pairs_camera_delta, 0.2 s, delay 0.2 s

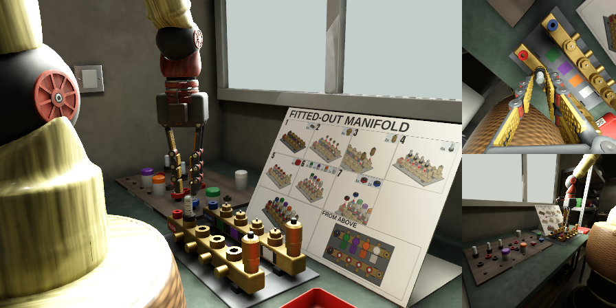R -89 58 758, 2 97 23, 99 1 -14, 22. Base. Camera 1215, -3 -97 -22

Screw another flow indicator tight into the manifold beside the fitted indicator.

position x=-13 y=-47 z=+72 rotation rx=-0.8 ry=-27.4 rz=-6.4 grip=+5 | base forward=+0 left=+0 turn_left=+0.0
